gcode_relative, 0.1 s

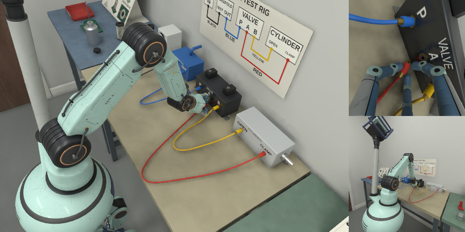R 588 176 20, 70 29 -65, 63 -69 36, 24, tips 0 -19 146, 18 10 146, -17 11 146. Base. Camera 45 -589 924, 31 61 -73, 90 -43 2

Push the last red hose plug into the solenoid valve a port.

G91 G1 X0.0 Y0.0 Z0.0 A0.0 B0.0 C0.0 S5.5
M100 (thumb) 0.0 4.3 -1.6
M100 (index) -4.6 -2.0 -2.3
M100 (middle) 4.7 -2.7 -2.4
